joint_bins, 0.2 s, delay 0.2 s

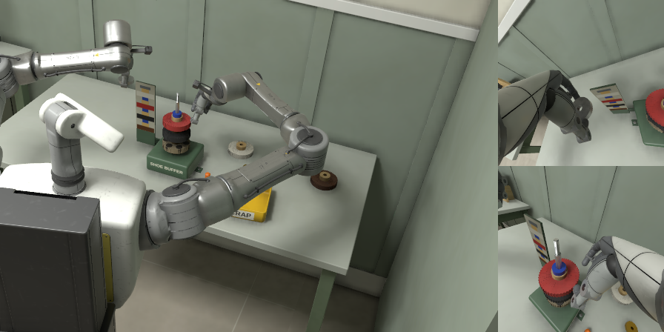R joints 75 70 -64 91 -88 49 -137, 691 -187 938, -3 45 -89, 100 7 0, 29, tips 15 20 122, 17 82 123, 7 47 80, -11 44 71. L joints 93 38 -64 98 63 -99 86, 703 27 1029, 0 0 -100, -98 -20 0, 26, tips 15 -20 122, 17 -77 124, 7 -49 68, -11 -47 60. Torso joints 559. Base. Camera -850 -347 1929, 80 -2 -60, 5 -99 10

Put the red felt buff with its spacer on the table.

130 123 126 129 122 128 136 72 128 128 128 128 128 128 128 128 128 128 128 128 128 128 128 128 128 128 128 29 128 128 128 128 128 128 128 128 128 128 128 128 128 128 128 128
